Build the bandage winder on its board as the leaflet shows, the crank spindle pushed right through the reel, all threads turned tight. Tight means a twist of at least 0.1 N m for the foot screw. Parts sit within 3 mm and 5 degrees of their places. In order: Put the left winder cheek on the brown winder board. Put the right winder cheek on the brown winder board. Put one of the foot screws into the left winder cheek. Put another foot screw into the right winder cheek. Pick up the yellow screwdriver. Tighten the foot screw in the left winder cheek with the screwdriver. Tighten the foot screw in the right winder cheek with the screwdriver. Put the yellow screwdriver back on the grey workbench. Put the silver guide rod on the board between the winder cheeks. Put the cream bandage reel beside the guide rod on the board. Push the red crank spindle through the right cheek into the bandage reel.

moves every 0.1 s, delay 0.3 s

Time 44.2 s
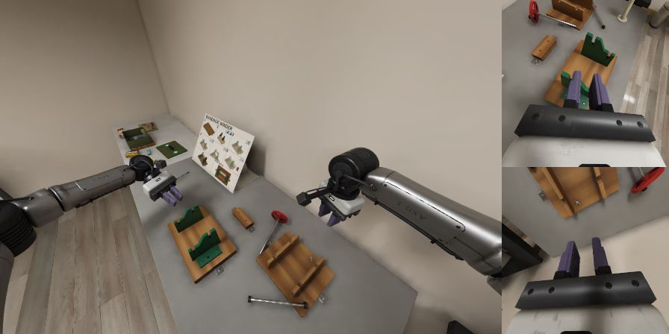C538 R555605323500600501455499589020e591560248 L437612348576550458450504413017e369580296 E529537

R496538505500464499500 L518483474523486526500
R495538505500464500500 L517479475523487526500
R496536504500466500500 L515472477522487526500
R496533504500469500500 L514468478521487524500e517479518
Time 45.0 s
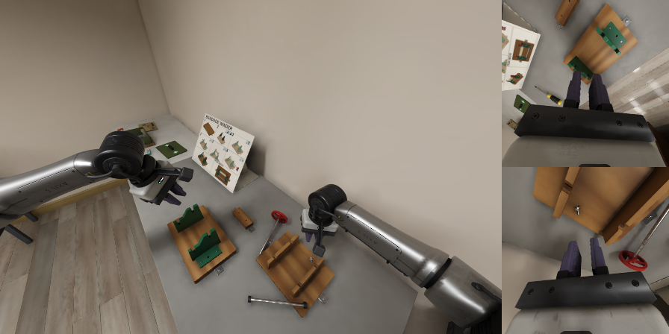C538 R551637327500600500400500506019e587581254 L451587328522593530471535411017e366568292 E529537

R500505501500495500500 L502492496503498504500
hold
hold
hold
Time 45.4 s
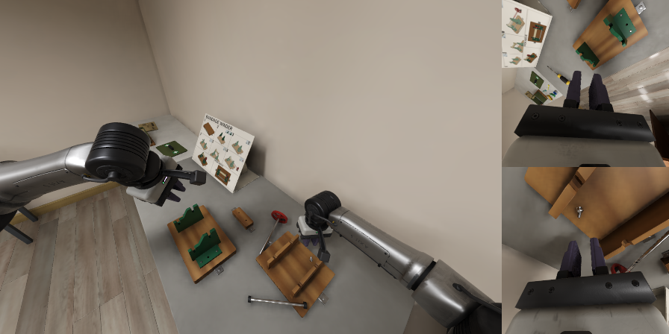C538 R551642327500600500401500490019e585584254 L453580324508591541472541413017e372562297 E529537

R500503492500497500500
R501507485500493500500
R502511482500493500500e514501491
R502512485500494500500e512501491
R500513490500496500500
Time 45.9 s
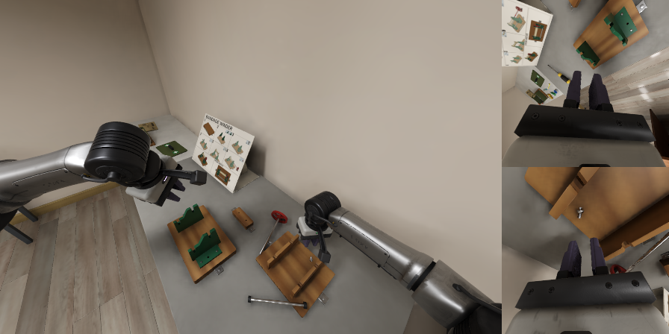C538 R551643326500600500401500488019e586584254 L453580325508591541472541413017e372562297 E529537

R500515494
R500515496
R500513497500500500497
R500508499
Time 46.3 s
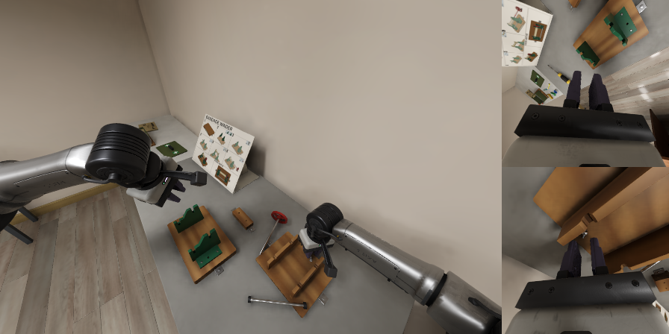C538 R551649320500600500402500479019e591586250 L453580324508591541472541413017e371562297 E529537

hold
hold
R500501500500500500497
hold
